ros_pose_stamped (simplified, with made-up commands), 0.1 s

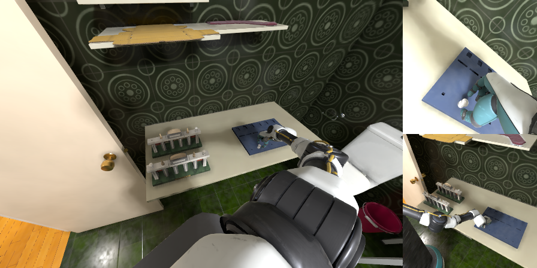R 267 -735 55, 0 1 -100, 93 -36 0, 18, tips 15 24 124, 15 70 126, 7 44 74, -10 40 66, -21 39 60. Base. Head -38 46. Camera 52 -58 764, 55 -43 -72, -62 -79 0
pose: {position: {x: 0.2672, y: -0.7349, z: 0.0549}, orientation: {x: -0.825, y: -0.565, z: -0.004, w: 0.001}}
gripper: {position: 0.0176}
thumb: {thumb_x: 0.0154, thumb_y: 0.0241, thumb_z: 0.1244}
index: {index_x: 0.0148, index_y: 0.0696, index_z: 0.1255}
middle: {middle_x: 0.0066, middle_y: 0.0438, middle_z: 0.0743}
ring: {ring_x: -0.0097, ring_y: 0.0400, ring_z: 0.0659}
little: {little_x: -0.0214, little_y: 0.0388, little_z: 0.0598}
base: {forward: 0.0000, left: 0.0000, turn_left: 0.000}
head: {pan: -0.664, tilt: 0.800}

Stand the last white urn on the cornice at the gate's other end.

pose: {position: {x: 0.2682, y: -0.7341, z: 0.0482}, orientation: {x: -0.825, y: -0.566, z: -0.001, w: 0.000}}
gripper: {position: 0.0175}
thumb: {thumb_x: 0.0155, thumb_y: 0.0242, thumb_z: 0.1244}
index: {index_x: 0.0146, index_y: 0.0693, index_z: 0.1255}
middle: {middle_x: 0.0065, middle_y: 0.0439, middle_z: 0.0746}
ring: {ring_x: -0.0098, ring_y: 0.0408, ring_z: 0.0652}
little: {little_x: -0.0214, little_y: 0.0388, little_z: 0.0597}
base: {forward: 0.0001, left: -0.0003, turn_left: 0.000}
